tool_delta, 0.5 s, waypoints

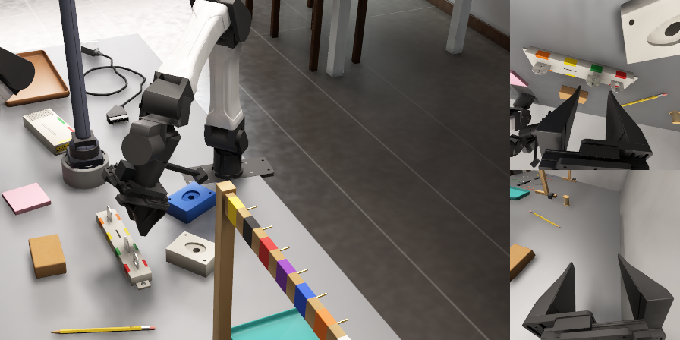R -539 910 1166, 49 38 -78, -71 -34 -61, 75. L -173 954 1269, -43 88 -19, 46 4 -88, 47. Camera 1031, 2 55 84, 100 -4 0

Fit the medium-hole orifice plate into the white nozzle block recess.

L502497541499495506500
